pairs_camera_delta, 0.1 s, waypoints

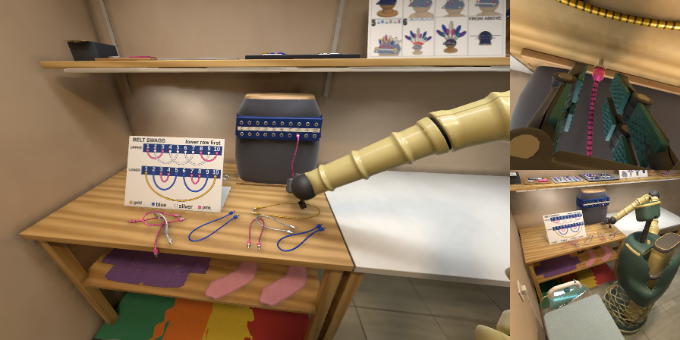R 174 73 790, 7 9 99, -99 -9 8, 30. Head -9 28. Camera 1290, 0 -88 -47

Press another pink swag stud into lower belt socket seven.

position x=+1 y=-4 z=+9 rotation rx=+0.0 ry=-0.2 rz=+0.3 | head pan=+0.6 tilt=+0.6
